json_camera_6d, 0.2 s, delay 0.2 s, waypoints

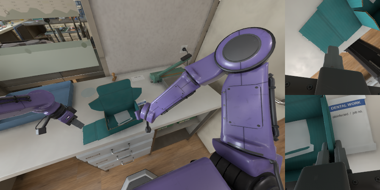R -15 118 636, -24 19 95, 91 -29 28, 13. L -333 164 522, 31 66 68, 84 13 -52, 0. Base. Camera 598, 0 -69 -73
{"right": {"position": [-0.015, 0.118, 0.636], "rotation": [-0.330, -0.938, 0.104, 0.914, -0.290, 0.284], "gripper": 0.013}, "left": {"position": [-0.333, 0.164, 0.522], "rotation": [0.436, -0.736, 0.518, 0.844, 0.134, -0.519], "gripper": 0.000}, "base": [0.000, 0.000, 0.000]}

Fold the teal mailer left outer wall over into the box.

{"right": {"position": [-0.015, 0.120, 0.637], "rotation": [-0.333, -0.937, 0.103, 0.914, -0.294, 0.279], "gripper": 0.000}, "left": {"position": [-0.393, 0.209, 0.533], "rotation": [-0.314, -0.708, 0.633, 0.798, -0.558, -0.228], "gripper": 0.000}, "base": [0.000, 0.000, -0.001]}
